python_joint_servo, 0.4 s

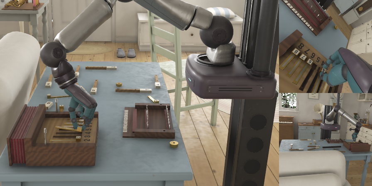R joints 1 65 43 70 -20 76 -147, 519 235 860, 18 16 -97, -98 0 -18, 2, tips 16 34 124, 16 58 125, 6 45 62, -10 43 56, -22 42 51. Torso joints 693. Base. Camera 397 1419 1431, -5 -93 -36, -100 4 2
arm.servo_j([0.012, 1.139, 0.743, 1.221, -0.343, 1.330, -2.565])
arm.gripper.move(0.002)
arm.move_thumb(0.016, 0.034, 0.124)
arm.move_index(0.016, 0.058, 0.125)
arm.move_middle(0.006, 0.045, 0.062)
arm.move_ring(-0.010, 0.043, 0.056)
arm.move_little(-0.022, 0.042, 0.051)
torso.move(0.693)
base.move(0.000, 0.000, 0.000)

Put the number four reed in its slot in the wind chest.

arm.servo_j([0.003, 1.153, 0.733, 1.213, -0.350, 1.330, -2.561])
arm.gripper.move(0.000)
arm.move_thumb(0.017, 0.045, 0.120)
arm.move_index(0.018, 0.048, 0.121)
arm.move_little(-0.021, 0.042, 0.051)
